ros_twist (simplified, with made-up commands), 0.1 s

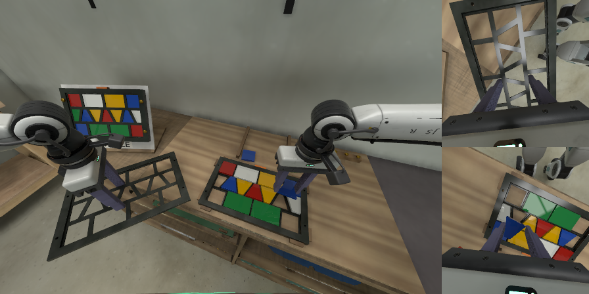R 380 -207 77, 1 -1 -100, 9 100 -1, 53. L 356 303 88, 0 0 -100, -91 -42 0, 71. Base. Head 0 46. Camera 151 0 499, 70 0 -72, 0 -100 0

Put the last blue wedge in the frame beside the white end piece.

right_twist: {linear: {x: -0.050, y: 0.031, z: -0.064}, angular: {x: -0.04, y: 0.01, z: 0.23}}
right_gripper: {position: 0.039}
left_twist: {linear: {x: 0.000, y: 0.000, z: 0.000}, angular: {x: 0.00, y: 0.00, z: 0.00}}
left_gripper: {position: 0.056}
cmd_vel: {linear: {x: 0.000, y: 0.000}, angular: {z: 0.00}}
head: {pan: 0.00, tilt: 0.00}
